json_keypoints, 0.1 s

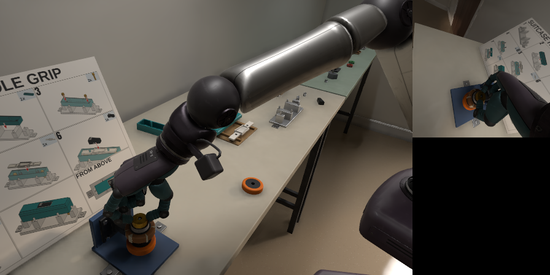R 347 596 876, 0 0 -100, 45 89 0, 10, tips 18 30 106, 17 65 108, 6 45 63, -10 43 56, -22 42 51. Base. Camera 20 760 1263, 63 -58 -52, -64 -76 7
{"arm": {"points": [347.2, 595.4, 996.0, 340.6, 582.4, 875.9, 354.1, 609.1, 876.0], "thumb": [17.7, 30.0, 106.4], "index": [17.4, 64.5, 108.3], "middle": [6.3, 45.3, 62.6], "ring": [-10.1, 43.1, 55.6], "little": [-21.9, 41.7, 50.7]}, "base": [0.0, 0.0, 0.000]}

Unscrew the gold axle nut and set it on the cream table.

{"arm": {"points": [351.6, 591.5, 994.3, 345.6, 583.8, 874.3, 357.8, 599.7, 874.4], "thumb": [18.2, 34.5, 104.4], "index": [18.4, 59.5, 105.8], "middle": [6.3, 44.5, 63.0], "ring": [-10.2, 43.4, 55.4], "little": [-21.4, 41.3, 51.0]}, "base": [-0.1, 0.2, 0.000]}
